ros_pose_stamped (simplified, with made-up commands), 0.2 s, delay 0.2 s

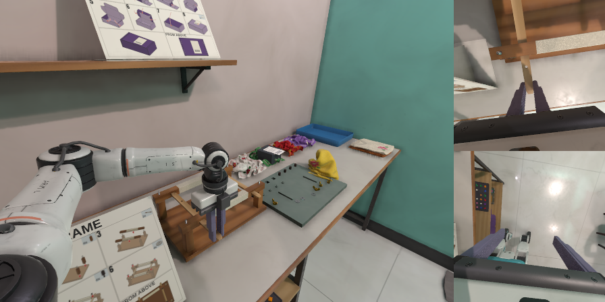R 416 -145 416, 0 0 -100, 0 -100 0, 128. L 422 447 124, 0 0 -100, 100 -1 0, 19. Base. Head 49 24. Camera 131 69 611, 60 69 -41, 75 -66 0
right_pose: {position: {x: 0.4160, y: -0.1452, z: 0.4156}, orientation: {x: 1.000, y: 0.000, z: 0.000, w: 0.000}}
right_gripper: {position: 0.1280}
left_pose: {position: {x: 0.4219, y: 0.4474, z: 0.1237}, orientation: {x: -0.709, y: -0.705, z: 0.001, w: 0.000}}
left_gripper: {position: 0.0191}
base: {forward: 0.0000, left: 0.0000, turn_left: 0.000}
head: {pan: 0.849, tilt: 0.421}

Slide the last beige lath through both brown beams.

left_pose: {position: {x: 0.4223, y: 0.4584, z: 0.1236}, orientation: {x: -0.709, y: -0.705, z: 0.000, w: 0.001}}
left_gripper: {position: 0.0001}
base: {forward: 0.0003, left: 0.0000, turn_left: 0.000}
